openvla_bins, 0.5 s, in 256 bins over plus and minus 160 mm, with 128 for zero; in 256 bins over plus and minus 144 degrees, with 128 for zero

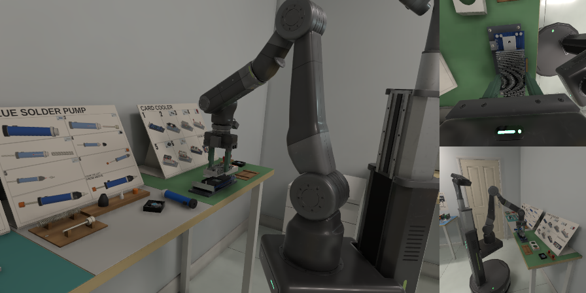R -4 72 1062, -7 98 20, 87 16 -47, 51. Base. Camera 360, 8 -98 -20

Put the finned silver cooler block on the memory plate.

126 134 127 128 128 128 96 128 128 128
